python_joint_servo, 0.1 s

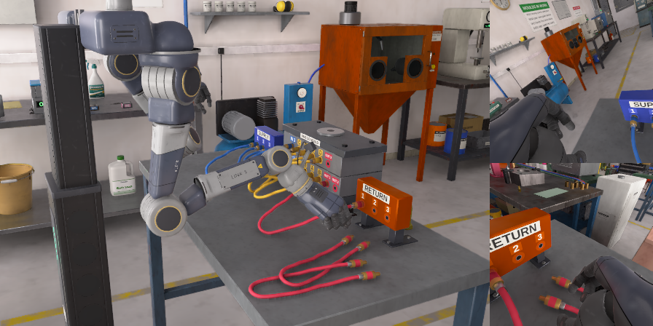R joints -33 -4 37 106 -24 -64 80, 481 -301 917, 47 17 -86, 34 -94 0, 20, tips 14 23 124, 15 71 125, 7 43 73, -10 40 66, -22 39 60. L joints -5 34 65 116 5 -84 -25, 448 471 1087, 42 1 -91, -72 -61 -34, 19, tips 15 -23 124, 15 -71 126, 7 -44 74, -10 -41 66, -22 -39 59. Torso joints 680. Base. Camera -255 -1199 1445, 44 84 -31, 89 -46 0
right.servo_j([-0.584, -0.070, 0.647, 1.854, -0.413, -1.119, 1.404])
right.gripper.move(0.020)
right.move_thumb(0.014, 0.023, 0.124)
right.move_index(0.015, 0.071, 0.125)
right.move_middle(0.007, 0.043, 0.073)
right.move_ring(-0.010, 0.040, 0.066)
right.move_little(-0.022, 0.039, 0.060)
left.servo_j([-0.091, 0.599, 1.129, 2.023, 0.090, -1.458, -0.429])
left.gripper.move(0.019)
left.move_thumb(0.015, -0.023, 0.124)
left.move_index(0.015, -0.071, 0.126)
left.move_middle(0.007, -0.044, 0.074)
left.move_ring(-0.010, -0.041, 0.066)
left.move_little(-0.022, -0.039, 0.059)
torso.move(0.680)
base.move(0.000, 0.000, 0.000)

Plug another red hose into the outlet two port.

right.servo_j([-0.576, -0.049, 0.654, 1.799, -0.422, -1.078, 1.404])
right.move_thumb(0.015, 0.023, 0.124)
right.move_index(0.014, 0.071, 0.125)
right.move_middle(0.007, 0.043, 0.074)
right.move_ring(-0.010, 0.041, 0.065)
right.move_little(-0.021, 0.039, 0.060)
left.gripper.move(0.020)
left.move_middle(0.007, -0.044, 0.075)
left.move_little(-0.022, -0.039, 0.060)
